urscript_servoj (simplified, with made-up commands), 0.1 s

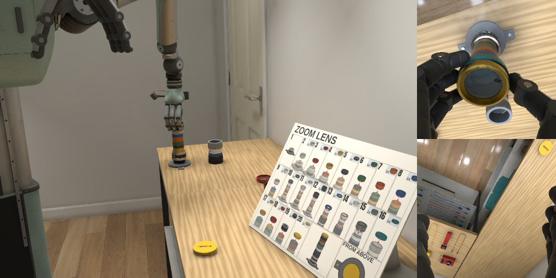R joints 135 -2 -116 81 -71 48 81, 515 45 1348, 0 0 -100, 0 100 0, 126, tips 0 -75 145, 23 74 147, 0 74 147, -23 74 147. L joints 14 113 -135 94 29 19 31, -131 680 1012, -1 0 -100, -63 78 0, 49, tips 0 31 144, 23 -26 146, 0 -36 146, -23 -28 146. Torso joints 920. Base. Camera 1231 -270 1363, -75 61 -24, 64 77 -5
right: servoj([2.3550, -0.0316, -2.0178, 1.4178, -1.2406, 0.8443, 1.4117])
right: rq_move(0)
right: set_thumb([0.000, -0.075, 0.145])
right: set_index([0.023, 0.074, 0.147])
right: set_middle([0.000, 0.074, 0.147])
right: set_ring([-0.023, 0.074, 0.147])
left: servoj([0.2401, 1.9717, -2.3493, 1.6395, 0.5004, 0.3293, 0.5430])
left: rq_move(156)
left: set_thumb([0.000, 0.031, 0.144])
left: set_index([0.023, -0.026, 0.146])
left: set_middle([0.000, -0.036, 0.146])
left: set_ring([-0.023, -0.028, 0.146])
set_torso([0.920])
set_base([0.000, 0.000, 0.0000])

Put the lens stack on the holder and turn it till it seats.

right: servoj([2.3556, -0.0324, -2.0179, 1.4170, -1.2410, 0.8452, 1.4115])
left: servoj([0.2738, 1.9824, -2.3524, 1.6444, 0.4650, 0.3321, 0.6738])
left: rq_move(186)
left: set_thumb([0.000, 0.004, 0.135])
left: set_index([0.023, -0.015, 0.143])
left: set_middle([0.000, -0.017, 0.142])
left: set_ring([-0.023, -0.014, 0.142])
set_base([0.000, 0.000, 0.0002])
